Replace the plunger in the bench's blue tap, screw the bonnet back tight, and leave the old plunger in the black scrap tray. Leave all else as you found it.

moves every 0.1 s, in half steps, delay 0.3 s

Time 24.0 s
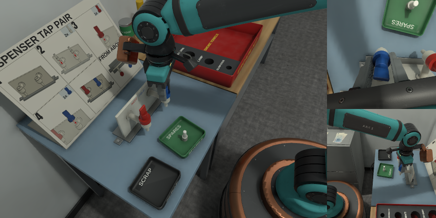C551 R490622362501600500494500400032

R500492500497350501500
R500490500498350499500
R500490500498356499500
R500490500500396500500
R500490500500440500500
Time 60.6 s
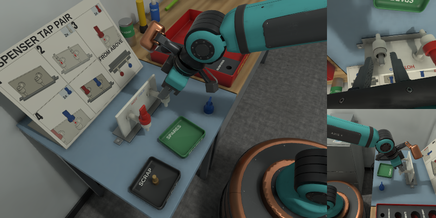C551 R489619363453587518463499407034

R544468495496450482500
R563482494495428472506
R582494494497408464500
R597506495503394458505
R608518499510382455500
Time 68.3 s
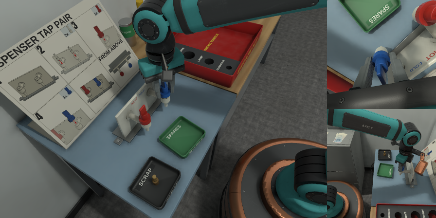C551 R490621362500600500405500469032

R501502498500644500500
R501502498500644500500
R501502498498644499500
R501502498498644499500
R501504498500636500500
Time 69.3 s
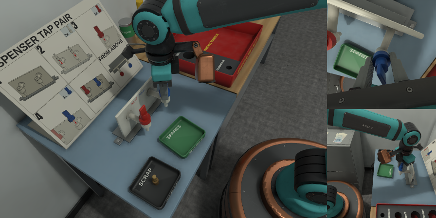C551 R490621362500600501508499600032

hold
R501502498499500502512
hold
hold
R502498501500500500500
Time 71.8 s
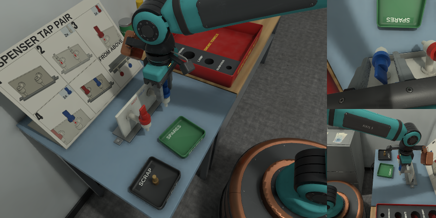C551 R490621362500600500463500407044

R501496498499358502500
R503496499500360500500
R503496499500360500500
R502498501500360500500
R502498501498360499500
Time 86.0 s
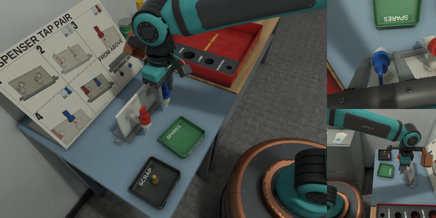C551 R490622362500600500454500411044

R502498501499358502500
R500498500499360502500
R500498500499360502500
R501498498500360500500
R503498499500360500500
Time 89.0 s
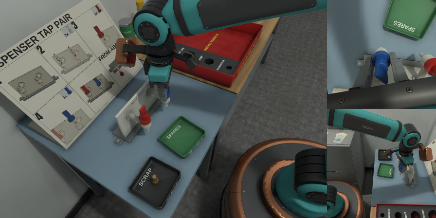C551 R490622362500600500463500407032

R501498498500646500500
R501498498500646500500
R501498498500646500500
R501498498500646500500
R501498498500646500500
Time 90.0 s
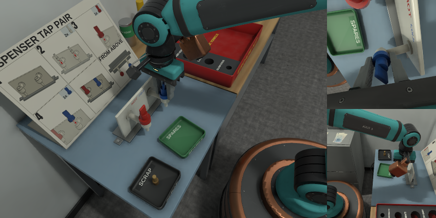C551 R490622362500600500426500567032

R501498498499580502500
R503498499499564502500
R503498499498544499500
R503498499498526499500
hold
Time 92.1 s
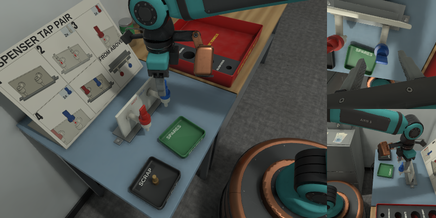C551 R490610362500600500513500599063

R553456479
R533476487500500500500
hold
hold
R503498499
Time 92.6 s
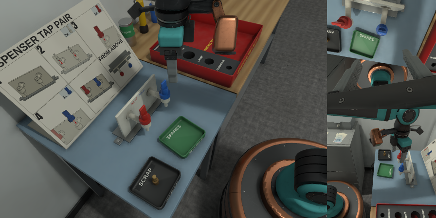C551 R501593358500600500513500599080

hold
hold
hold
hold
hold
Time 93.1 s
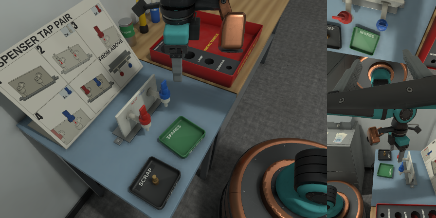C551 R502592358500600500513500599080

hold
hold
hold
hold
hold
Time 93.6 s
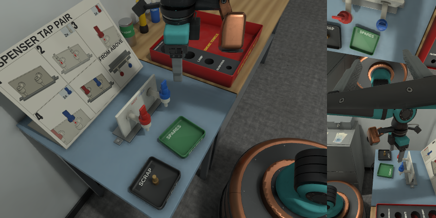C551 R502592358500600500513500599080

done
